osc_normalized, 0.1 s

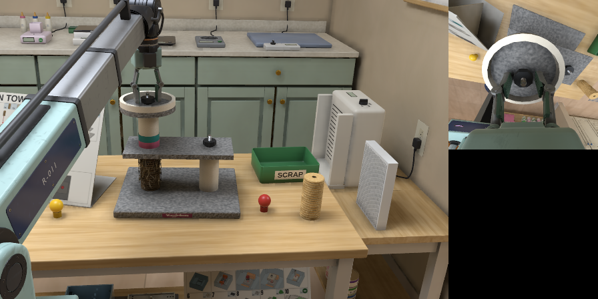R 800 -208 1019, 0 0 -100, 27 -96 0, 44. Base. Camera -460 -279 1405, 91 -10 -39, -10 -99 3

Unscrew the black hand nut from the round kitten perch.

[0.000, 0.000, 0.000, 0.000, 0.000, 0.000, 0.91, 0.000, 0.000, 0.000]
